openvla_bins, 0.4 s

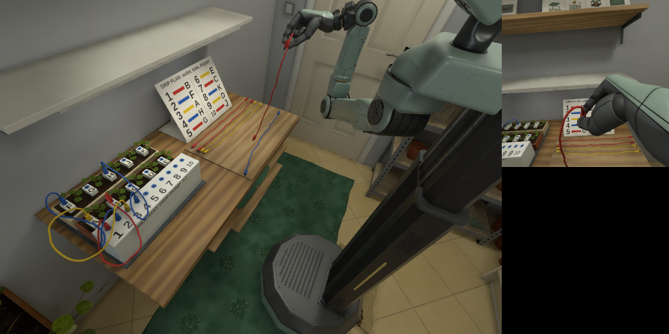R 139 -457 884, -70 68 23, -63 -74 25, 0, tips 20 43 149, 21 70 150, 9 54 75, -14 51 68. Base. Camera 1613, 9 -69 -72

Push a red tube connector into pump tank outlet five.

128 128 128 128 128 128 0 128 128 128 128 128 128 128 128 128 128 128 128 99 128 128
